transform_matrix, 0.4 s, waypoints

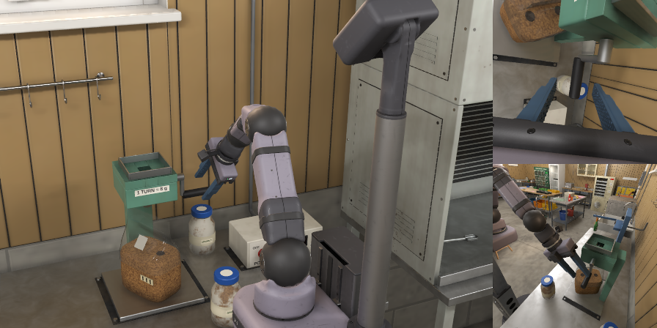R 14 -628 346, 18 -60 -78, 0 -79 61, 65. Camera 611 1053 1185, -37 -84 -40, -92 40 1
matrix: 0.984 -0.004 0.177 0.014 0.105 -0.792 -0.602 -0.628 0.143 0.611 -0.779 0.346; gripper: 0.065

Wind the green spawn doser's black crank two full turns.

matrix: 0.984 -0.003 0.177 0.017 0.106 -0.791 -0.602 -0.640 0.142 0.612 -0.778 0.333; gripper: 0.062
